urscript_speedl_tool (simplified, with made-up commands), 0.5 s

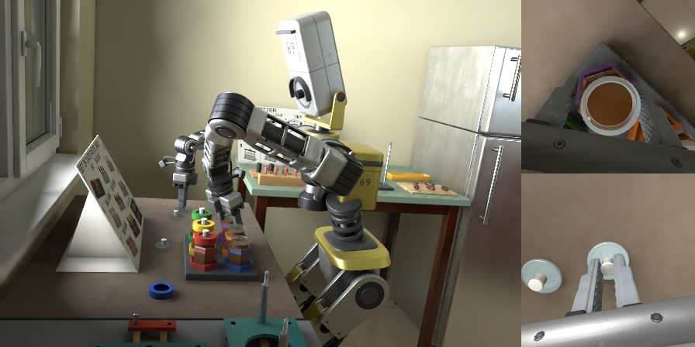R -222 519 1621, 0 100 0, 13 0 99, 14. L -35 480 1327, 28 93 24, 64 0 -77, 65. Base. Camera 544, 2 23 97, 99 -10 0

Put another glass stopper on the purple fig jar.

right: speedl(in_tool([0.000, 0.000, 0.000, 0.00, 0.00, 0.00]), a=5)
right: rq_move(240)
left: speedl(in_tool([-0.011, -0.045, -0.155, 0.00, -0.18, 0.00]), a=5)
left: rq_move(105)
set_base([0.000, 0.000, 0.000])
